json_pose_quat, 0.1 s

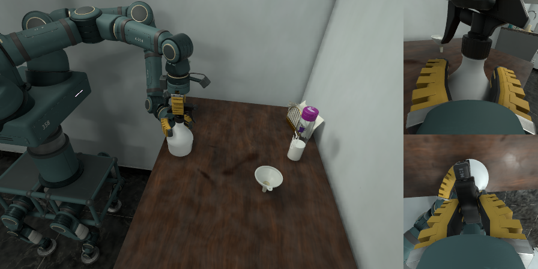R 621 -34 189, 0 0 -100, 8 -100 0, 19. L 622 -35 101, 66 -75 5, -75 -67 0, 58. Camera 774 -708 642, -8 77 -64, 99 14 4
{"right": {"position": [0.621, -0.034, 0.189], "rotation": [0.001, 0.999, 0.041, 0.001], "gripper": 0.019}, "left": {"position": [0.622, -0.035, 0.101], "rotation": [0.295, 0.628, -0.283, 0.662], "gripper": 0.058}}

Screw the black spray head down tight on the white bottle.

{"right": {"position": [0.623, -0.034, 0.187], "rotation": [0.001, 0.999, -0.049, 0.001], "gripper": 0.005}, "left": {"position": [0.622, -0.035, 0.093], "rotation": [0.296, 0.633, -0.282, 0.657], "gripper": 0.048}}
